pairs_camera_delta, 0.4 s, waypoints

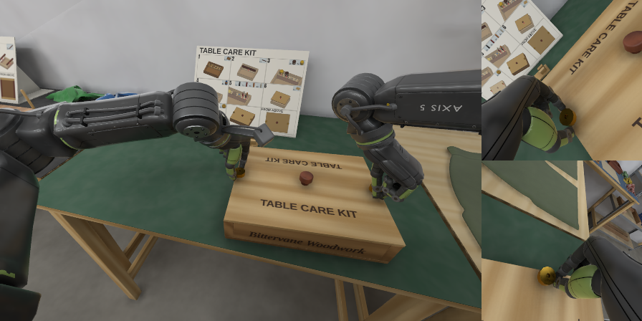R 297 70 439, 1 77 63, 87 30 -38, 0, tips 14 43 125, 17 53 126, 6 44 69, -10 41 62, -21 40 56. L -7 23 496, 0 78 63, -43 57 -70, 17, tips 14 -25 124, 16 -70 126, 7 -44 69, -10 -42 62, -21 -41 56. Base. Camera 416, 0 -78 -63

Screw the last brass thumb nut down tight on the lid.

R: position x=+0 y=+6 z=+2 rotation rx=-0.6 ry=-0.1 rz=+0.0 thumb thumb_x=+2 thumb_y=+4 thumb_z=-1 index index_x=+1 index_y=-6 index_z=-2 middle middle_x=+0 middle_y=+0 middle_z=+0 little little_x=+0 little_y=+0 little_z=+0 | L: position x=+0 y=+0 z=+0 rotation rx=-0.4 ry=+0.0 rz=+0.2 grip=-17 thumb thumb_x=-2 thumb_y=-14 thumb_z=-3 index index_x=+3 index_y=+15 index_z=-3 middle middle_x=+0 middle_y=+0 middle_z=+0 ring ring_x=+0 ring_y=+0 ring_z=-1 little little_x=+0 little_y=+0 little_z=-1 | base forward=+0 left=+0 turn_left=+0.0
